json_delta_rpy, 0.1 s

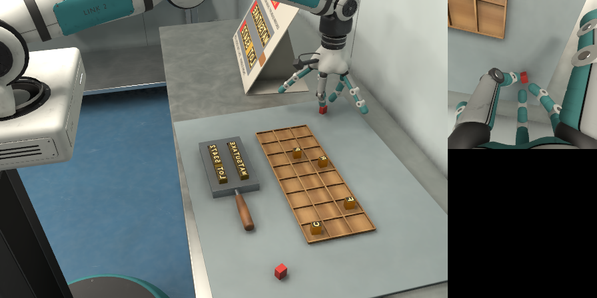R 762 204 55, -3 -4 -100, 64 77 -5, 24, tips 0 -20 146, 112 -36 129, 12 16 147, -12 16 147, -112 -37 130. Base. Camera 345 -717 656, 11 78 -61, 98 -17 -4

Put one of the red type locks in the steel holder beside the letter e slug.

{}
